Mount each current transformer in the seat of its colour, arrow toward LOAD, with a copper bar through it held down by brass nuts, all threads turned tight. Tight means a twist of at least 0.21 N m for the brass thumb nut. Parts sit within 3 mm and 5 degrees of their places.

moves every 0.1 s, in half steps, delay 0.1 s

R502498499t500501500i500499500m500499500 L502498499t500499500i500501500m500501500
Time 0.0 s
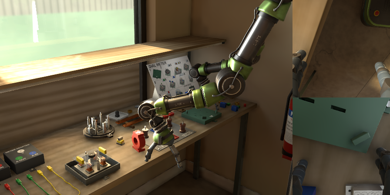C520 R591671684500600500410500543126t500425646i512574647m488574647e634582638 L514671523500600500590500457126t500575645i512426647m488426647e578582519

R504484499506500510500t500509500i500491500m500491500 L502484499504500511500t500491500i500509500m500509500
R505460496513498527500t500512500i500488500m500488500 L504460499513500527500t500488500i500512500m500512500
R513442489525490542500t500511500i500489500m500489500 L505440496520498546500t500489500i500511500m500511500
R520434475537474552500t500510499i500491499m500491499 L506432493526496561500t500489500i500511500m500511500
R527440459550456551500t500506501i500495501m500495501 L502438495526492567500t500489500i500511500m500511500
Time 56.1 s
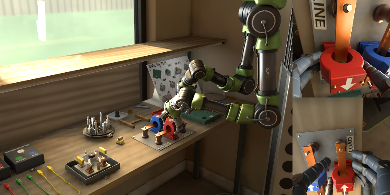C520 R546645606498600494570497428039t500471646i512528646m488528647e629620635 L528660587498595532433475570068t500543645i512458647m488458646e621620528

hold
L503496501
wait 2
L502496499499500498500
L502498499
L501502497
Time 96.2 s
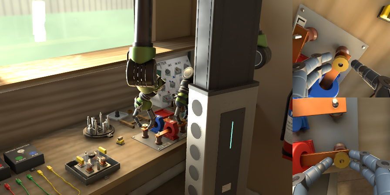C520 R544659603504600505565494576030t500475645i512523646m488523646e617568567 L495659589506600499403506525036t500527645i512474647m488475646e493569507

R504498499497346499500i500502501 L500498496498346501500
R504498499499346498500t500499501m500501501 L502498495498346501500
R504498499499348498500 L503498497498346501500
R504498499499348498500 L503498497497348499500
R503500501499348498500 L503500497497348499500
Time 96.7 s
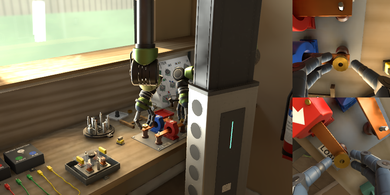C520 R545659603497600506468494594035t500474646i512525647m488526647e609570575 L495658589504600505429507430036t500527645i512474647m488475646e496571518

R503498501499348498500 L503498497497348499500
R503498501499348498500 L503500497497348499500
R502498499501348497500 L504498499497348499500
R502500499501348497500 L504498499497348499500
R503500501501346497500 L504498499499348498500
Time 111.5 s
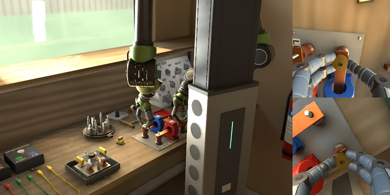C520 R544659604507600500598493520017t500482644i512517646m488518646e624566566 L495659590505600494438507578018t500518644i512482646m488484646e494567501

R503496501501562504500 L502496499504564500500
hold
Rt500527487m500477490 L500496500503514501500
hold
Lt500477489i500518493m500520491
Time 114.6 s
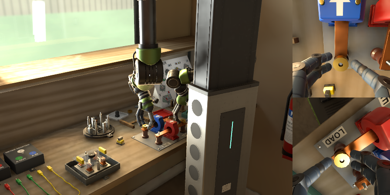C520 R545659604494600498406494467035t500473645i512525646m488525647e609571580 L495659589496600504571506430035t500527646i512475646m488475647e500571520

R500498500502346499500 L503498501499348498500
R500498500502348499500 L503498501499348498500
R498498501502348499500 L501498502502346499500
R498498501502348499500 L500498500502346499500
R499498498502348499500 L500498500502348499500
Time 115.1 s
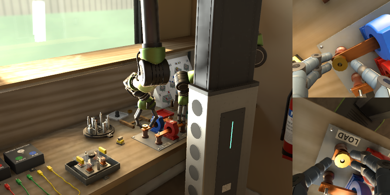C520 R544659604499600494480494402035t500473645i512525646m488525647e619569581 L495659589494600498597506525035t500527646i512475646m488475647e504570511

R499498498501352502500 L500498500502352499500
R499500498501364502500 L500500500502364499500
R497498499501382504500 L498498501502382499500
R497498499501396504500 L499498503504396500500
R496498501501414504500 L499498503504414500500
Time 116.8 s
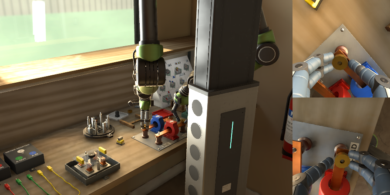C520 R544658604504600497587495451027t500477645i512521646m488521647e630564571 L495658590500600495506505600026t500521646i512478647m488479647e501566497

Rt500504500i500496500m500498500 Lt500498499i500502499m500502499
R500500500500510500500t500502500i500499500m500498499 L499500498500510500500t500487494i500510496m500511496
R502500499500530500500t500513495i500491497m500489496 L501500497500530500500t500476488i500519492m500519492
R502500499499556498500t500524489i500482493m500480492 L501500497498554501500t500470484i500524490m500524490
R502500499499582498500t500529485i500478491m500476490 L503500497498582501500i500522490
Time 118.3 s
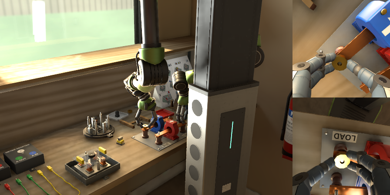C520 R545659604495600496438494422018t500482644i512518646m488517646e615570580 L496659589494600502598506479018t500517644i512482646m488481646e502570514

R503498497499652498500 L497498499497654499500
R503498497499652496500 L497498499498654501500
R501498497499652496500 L497498499498654501500
R500498496499652498500 L498498501498654501500
R500498496499652498500 L498498501498654501500
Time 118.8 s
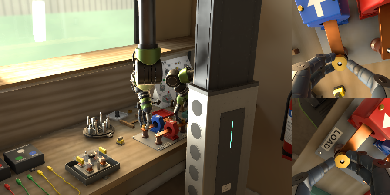C520 R545659604494600501401494513018t500482644i512518646m488517646e607571579 L495659588498600506532507406018t500517644i512482646m488481646e499572521

R500498496499652498500 L499498503498654501500
R499498498497652499500 L499498503499654503500
R499498498497652499500 L499496503499654503500
R499498498498652501500 L499496503499654503500
R497498499500652500500 L501498504501656502500
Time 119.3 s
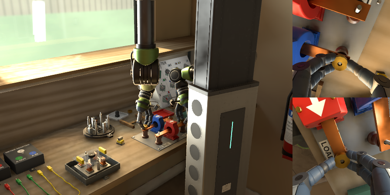C520 R545659603498600505460494591018t500482644i512518646m488517646e608571576 L494659588504600505436506423018t500517644i512482646m488481646e497571519

R497498499500652500500 L501498504501656502500
R498498501498654501500 L501498504501656502500
R498498501498654501500 L503498503501656502500
R499498503499654503500 L503498503503656501500
R501498502501652502500 L505498502503654501500
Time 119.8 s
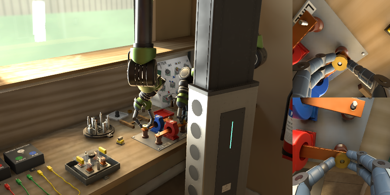C520 R544659603504600504558494582018t500482644i512518646m488517646e616568568 L494659589507600498401507515018t500517644i512482646m488481646e494569509

R501498502501642502500 L505498502503644503500
R501498502501624502500 L504498500503626503500
R503498501501608502500 L504498500504612500500
R501498502501586504500 L504498500504588500500
R500498500501556504500 L502496499504558500500
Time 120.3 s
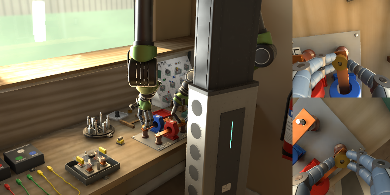C520 R544659604507600499600493503018t500482644i512518646m488517646e626565566 L495659590503600494453507588018t500518644i512482646m488482646e495567499

L502496499
hold
hold
hold
hold
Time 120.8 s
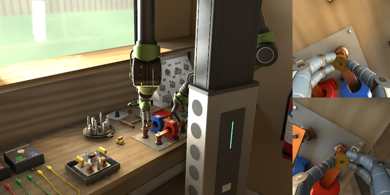C520 R544659604505600498598495479018t500482644i512518646m488517646e628564568 L495659590501600495476505597018t500517644i512482646m488482646e498566497

Rt500515494i500487495m500487495 Lt500484493i500513495m500513495
R502498499500496500500t500501500i500499500m500499500 L502498499500494500500t500499500i500501500m500501500
R502498499500476500500t500499500i500501500m500501500 L501498497500476500500t500501500i500499500m500499500
R501498497500450500500t500498500i500502500m500502500 L499498498500452500500t500502500i500497500m500498500
R501500497500422500500t500497500i500503500m500503500 L499498498500422500500t500503500i500497500m500497500
R500500496500400500500t500496500i500505500m500507500 L497500499500400500500t500504500i500495500m500495500
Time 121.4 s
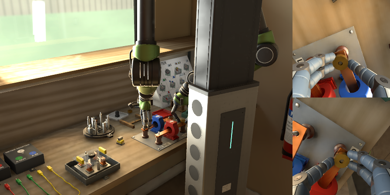C520 R544659604505600499599494488023t500479645i512520646m488519647e627564567 L495659589502600495467506594024t500521645i512480646m488480646e497566497

R499500496501382502500t500495500 L496498501501382502500t500505500i500495500
R497498497499370503500t500495500 L496498501501370502500t500505500
R499498496499362503500t500497500i500502500 L498498501501362502500t500502500
R499498498499360503500t500500501 L498498501501360502500
R501498497498358501500 L499498498501360502500
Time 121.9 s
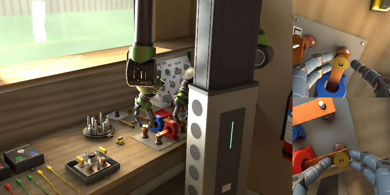C520 R544659603505600504580494560035t500472645i512525646m488525647e619567566 L495659589506600497411506545035t500527645i512475646m488475647e493568505

R502498499498358501500t500501500 L500498496499360503500
R502498499497360499500 L500498496498358501500
R504498499499360498500 L500498496498358501500
R504498499499360498500 L501498497498358501500
R504498499499360498500 L503498497498360501500
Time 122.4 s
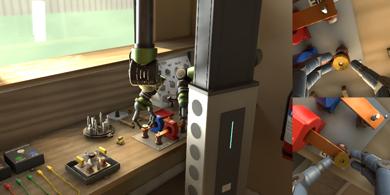C520 R545659603499600506497494600035t500473645i512525647m488525647e611570573 L495659589505600504412506454035t500527645i512475646m488475647e496571515

R504498500499360498500 L503500497497360499500
R504498500499360498500 L503498497497360499500
R503498501499360498500 L503498497497360499500
R502498499499360498500 L504498499498360501500
R502498499499360498500 L504498499500360500500
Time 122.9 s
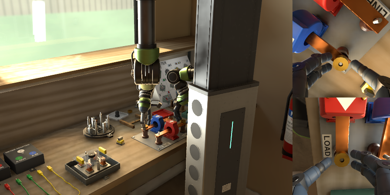C520 R545659604495600503417494556035t500473645i512525647m488525647e607571578 L495659589501600506486506401035t500527645i512474646m488475647e498572522

R500498500499360498500 L504498499500360500500
R501500502500358500500 L504498499499360498500
R501500502502358499500 L502498499499360498500
R503500501502358499500 L502500499499358498500
R500498500502360499500 L502498499499360498500
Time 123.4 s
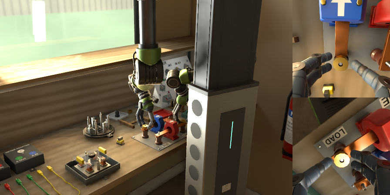C520 R545659604494600498406494465035t500473645i512525647m488525647e610571580 L495659589496600504572506431035t500527645i512474646m488475647e500571520

R502498499502390499500 L503498501499388498500
R502498499502432499500 L504498499499430498500
R502498499502468499500
hold
hold
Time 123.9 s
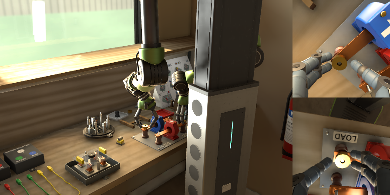C520 R545659604497600495448495415035t500473645i512525647m488525647e616569581 L496658589495600500599505491035t500527645i512474646m488475647e503570513

hold
Rt500501500i500499500m500498500 Lt500499500i500501500m500502500
R502500499500502500500t500504500i500495500m500495500 L499500498501502502500t500496500i500505500m500505500
hold
R502500499500504500500t500504500i500495500m500495500 L501500497500504500500t500496500i500505500m500505500
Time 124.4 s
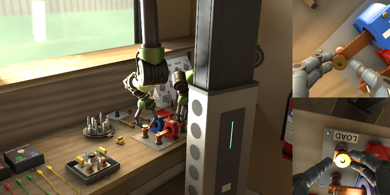C520 R545658604497600496449495414030t500476645i512523647m488523647e617569581 L496659589495600500600505492030t500525645i512477646m488478647e503570513

Rt500504500i500495500m500499500 Lt500496500i500505500m500505500
R500500500500506500500t500504500i500495500 L502500499500506500500t500496500i500500501m500502500
R500500500500526500500t500504500i500499500 L502500499500524500500t500496501i500499500m500500499
R502500499500550500500t500504501i500501500 L501500497500550500500t500496500
R501500497500582500500t500505498i500494498m500494498 L499500498500582500500t500491496i500511496m500510497
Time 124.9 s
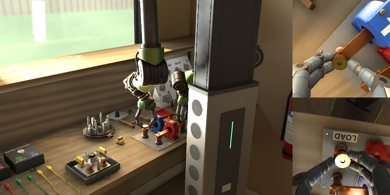C520 R545659604497600496443495418023t500481645i512520647m488522647e616569581 L496659589495600501599505485024t500519646i512478647m488479647e503570513

R503500497500608500500t500515493i500484495m500485495 L499500498500608500500t500481491i500521493m500519494
R501500497500626500500t500520490i500481493m500482494 L499498498500626500500t500473485i500525490m500526490
R501498497500634500500t500520490i500482493m500483494 L499498498500634500500t500474486m500524490
R501498497499636498500t500522489i500480492m500481493 L499498498500636500500i500522491
R501498497499636498500t500525487i500478490m500479491 L497498499498638501500t500474486
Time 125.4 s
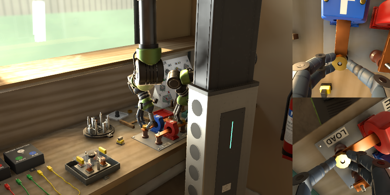C520 R545659604494600499402494479018t500483644i512517646m488519646e610571580 L495659588497600505562506422018t500517644i512482646m488483646e500571519

R501498497499636498500t500526486i500477490m500478491 L497498499498638501500
R499498498499636498500m500479491 L498498501498638501500
R499498498498638501500 L498498501498638501500
R499498498498638501500 L499496503499638503500
R499498498500638500500 L499498503499638503500
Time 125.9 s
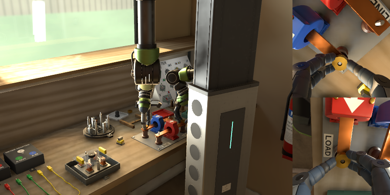C520 R545659603496600504424494564017t500483644i512517646m488519646e606571578 L495659588502600506475506403017t500517644i512482646m488483646e498572522

R497498499500638500500 L499498503501638502500
R498498501500640500500 L499498503500638500500
R498498501498640501500 L501498502501638502500
R501498502498640501500 L501498504501638502500
R501498502498642501500 L501498504501638502500
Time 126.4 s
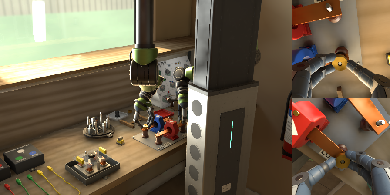C520 R544659603501600505504494600018t500483644i512516646m488519646e610570573 L494659589506600502408506461017t500517644i512482646m488483646e496571516

R503498501501642502500 L503496503501640502500
R506498500500636500500i500483492m500477491 L503498501501634502500
R509498496500600500500i500487494m500475490 L504498499503600503500
Ri500492496m500473489 Li500526489m500519492
Ri500501501m500471487 L501498491501526502500t500476488i500528488m500516493
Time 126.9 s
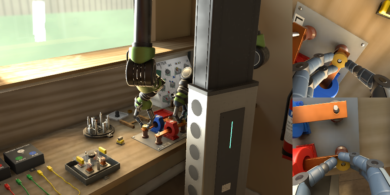C520 R543659605504600503577495564010t500484643i512501640m488522647e617568567 L495659591505600498409506541015t500515643i512479647m488488645e493569507

R515500488500510500500t500523488i500497498m500474489
Rt500520491i500495498m500472488 Li500529487m500513494
hold
hold
Rt500516493m500478492 Lt500482492i500523491m500509496
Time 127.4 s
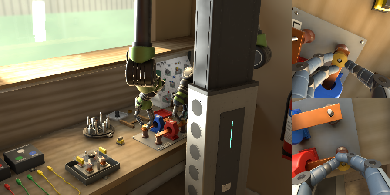C520 R542658605503600503581496559004t500489641i512498639m488523648e619567566 L495659591505600497412506547014t500515643i512478647m488489645e493568505

R514506486499496496500t500505498i500499500m500492498 L498498488500496500500t500494498i500508498m500503499
R516506485499476496500t500499500i500501500m500501500 L498498488500476500500t500501500i500499500m500499500
R516506485499452496500t500498500i500503500m500502500 L497498486500452500500t500502500i500498500m500498500
R515506488501424497500t500496500i500504500m500503499 L499500486500424500500t500503500i500497500m500498499
R513508490501404497500t500495501i500505500m500504499 L499500487500404500500t500503500i500496500m500497499
R510510494501390497500t500487504i500517504m500503499 L500500489498392501500t500507501i500498500m500490500
